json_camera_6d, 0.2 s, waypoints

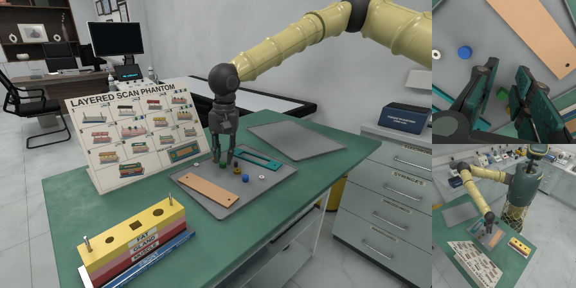R 24 36 698, 1 89 45, -97 -9 20, 26. Camera 431, -2 -90 -44
{"arm": {"position": [0.024, 0.036, 0.698], "rotation": [-0.223, 0.440, -0.870, -0.975, -0.092, 0.203], "gripper": 0.026}}

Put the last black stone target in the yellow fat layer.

{"arm": {"position": [0.052, 0.033, 0.743], "rotation": [-0.137, 0.451, -0.882, -0.990, -0.044, 0.131], "gripper": 0.026}}
